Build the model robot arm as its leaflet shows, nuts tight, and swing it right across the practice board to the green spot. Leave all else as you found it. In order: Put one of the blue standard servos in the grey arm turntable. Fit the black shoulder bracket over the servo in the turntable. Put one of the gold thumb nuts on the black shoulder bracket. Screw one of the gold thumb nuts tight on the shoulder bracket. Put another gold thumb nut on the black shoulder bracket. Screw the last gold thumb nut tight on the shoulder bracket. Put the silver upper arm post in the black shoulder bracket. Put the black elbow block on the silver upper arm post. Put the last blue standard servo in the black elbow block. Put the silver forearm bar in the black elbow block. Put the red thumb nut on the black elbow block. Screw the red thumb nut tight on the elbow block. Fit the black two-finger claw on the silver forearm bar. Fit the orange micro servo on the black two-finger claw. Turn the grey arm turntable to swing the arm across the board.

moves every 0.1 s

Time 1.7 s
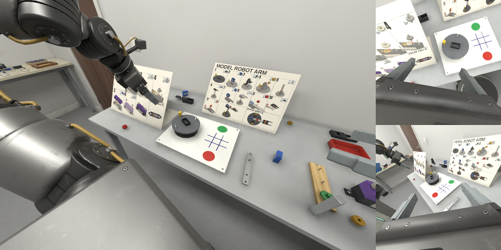C541 R573544290452531582587509548110e646559203 L463556362531584544555522420110e385498305 E543541

hold
R500499500 L500499500
R500495500e500496500 L500495500e500496500
R500491500e500491500 L500491500e500490500
R500486500e500486500 L500486500e500485500
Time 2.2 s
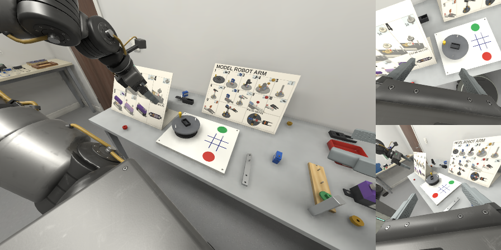C541 R573544290452531582587509548110e645559203 L463556362531584544555522420110e385498305 E543541

R500483499e500482500 L500482499e500482500
R500478500e500479500 L500478500e500480500
R500474500e500475501 L500474500e500477498
R500474500e500475501 L500475500e501477498
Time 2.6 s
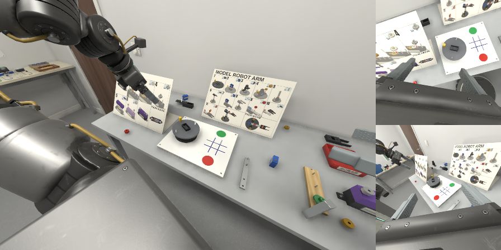C541 R573543290452531582587509548110e646558204 L463555362531584544555522420110e385497304 E543541

R500476500e500477500 L500477500e500478499
R500480500e500479500 L500479500e500479500
R500480500e500479500 L500479500e500479500
R500478500e500479500 L500479500e500479500
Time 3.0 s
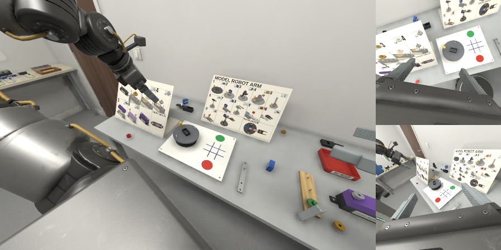C541 R573542290452531582587509548110e646556204 L463554362531584544555522420110e385496304 E543541

R500479499e500480500 L500480499e500480500
R500481499e500481500 L500481500e500480500
R500482500e500481500 L500481500e500481501
R500479500e500479500 L500479500e500479500
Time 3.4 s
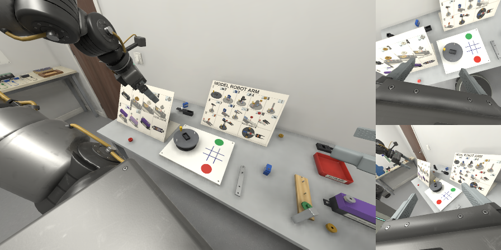C541 R573542289452531582587509548110e646556204 L463554362531584544555522420110e385496304 E543541

R500479500e500479500 L500479500e500479500
R500480500e500480500 L500480500e500480500
R500481500e500480500 L500480500e500481501
R500481500e500480500 L500481500e499481501
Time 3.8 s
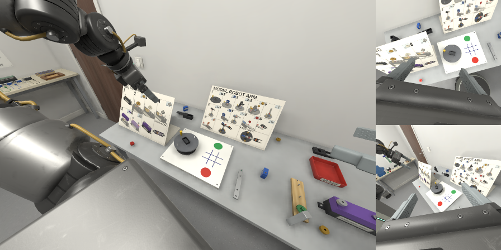C541 R573542290452531582587509548110e646557204 L463554362531584544555522420110e385497304 E543541

R500479500e500479500 L500479500e500479500
R500478500e500479500 L500479500e500479499
R500479500e500479500 L500479500e500479500
R500480499e500480500 L500480499e500480501
